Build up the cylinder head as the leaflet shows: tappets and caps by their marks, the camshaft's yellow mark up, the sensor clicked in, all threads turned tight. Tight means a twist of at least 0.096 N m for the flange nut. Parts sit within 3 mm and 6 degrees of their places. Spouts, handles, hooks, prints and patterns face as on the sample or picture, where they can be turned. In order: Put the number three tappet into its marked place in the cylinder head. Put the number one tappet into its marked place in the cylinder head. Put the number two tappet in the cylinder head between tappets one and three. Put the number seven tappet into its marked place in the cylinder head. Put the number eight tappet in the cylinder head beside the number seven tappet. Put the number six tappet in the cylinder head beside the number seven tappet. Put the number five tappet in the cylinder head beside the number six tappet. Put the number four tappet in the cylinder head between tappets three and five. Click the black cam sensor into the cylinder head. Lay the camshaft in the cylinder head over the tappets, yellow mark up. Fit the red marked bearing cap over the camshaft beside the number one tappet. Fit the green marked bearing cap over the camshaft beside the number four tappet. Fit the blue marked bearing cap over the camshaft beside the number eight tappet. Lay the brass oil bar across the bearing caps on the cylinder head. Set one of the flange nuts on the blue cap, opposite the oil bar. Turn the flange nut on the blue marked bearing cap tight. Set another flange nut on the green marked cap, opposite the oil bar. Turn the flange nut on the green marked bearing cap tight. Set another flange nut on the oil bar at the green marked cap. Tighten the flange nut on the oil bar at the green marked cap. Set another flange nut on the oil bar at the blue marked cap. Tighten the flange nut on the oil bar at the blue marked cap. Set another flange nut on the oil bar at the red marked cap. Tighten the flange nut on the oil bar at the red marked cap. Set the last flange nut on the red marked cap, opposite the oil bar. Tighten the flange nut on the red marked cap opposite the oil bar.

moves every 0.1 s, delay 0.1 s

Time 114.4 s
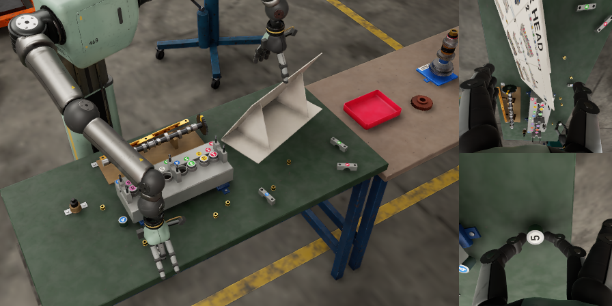C545 R441849488499600500542501409027t500477645i523602629m500521647r477603629e389747534 L537775628500600500552500415126t500576645i523426647m500426647r477426647e500684693

Rt500509497i500496504m500485495r500495504
Rt500512495i500494505m500479492r500494505
Rt500512495i500493505r500494505
R492495506t500513495i500494505m500479492r500494505
R493486507i500493505r500494505
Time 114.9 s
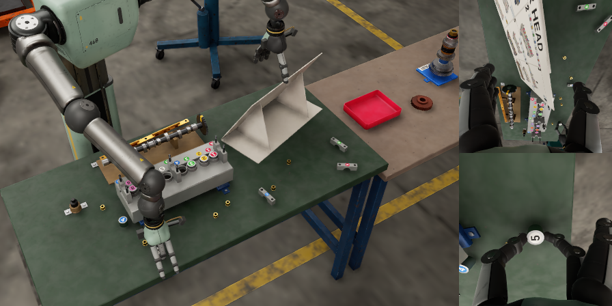C545 R441849488499600500543501410024t500478645i523596635m500520647r477597634e389747534 L537775628500600500552500415126t500576645i523426647m500426647r477426647e500684693

R492478510500497499500i500493504r500493505
R490476515500493499500i500493504r500494504
R489475520499483499500i500493504
R488475526500470500500i500493504r500496502
R487474529500461500500
